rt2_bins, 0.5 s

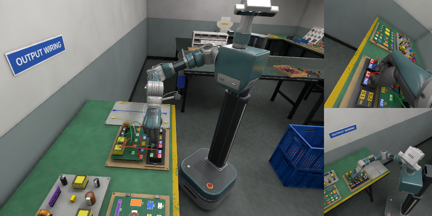R 576 10 891, -5 12 -99, 74 67 5, 4, tips 16 33 124, 16 60 125, 6 44 75, -10 40 66, -21 39 59. Base. Camera 942 457 1425, -55 -64 -54, -78 62 5

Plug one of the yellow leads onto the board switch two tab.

0 130 130 144 128 128 128 244 128 128 128 128 128 128 128 128 128 128 128 128 128 128 128 128 128 128
